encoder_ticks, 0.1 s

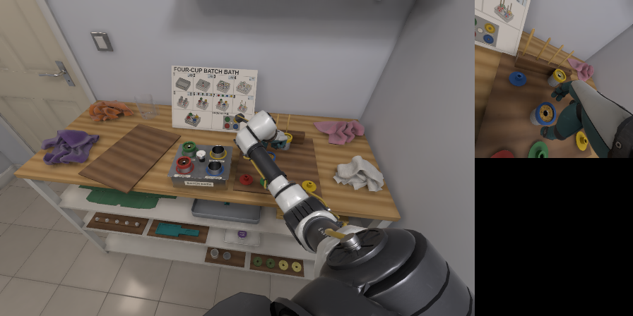R joints 25 28 75 -8 -86 65, 488 -539 101, 1 0 -100, 27 -96 0, 67, tips 15 6 125, 24 88 126, 6 88 126, -10 40 66, -21 39 60. Torso joints 450. Base. Head -37 45. Camera 57 -55 695, 57 -43 -71, -60 -80 0
2328,2372,2907,1961,1070,2790,67,15,6,125,24,88,126,6,88,126,-10,40,66,-21,39,60,450,0,0,2048,1626,2556

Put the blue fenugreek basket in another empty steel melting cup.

2327,2373,2907,1962,1068,2792,67,15,6,125,24,88,125,6,88,126,-10,40,66,-21,39,59,450,0,0,2048,1626,2556
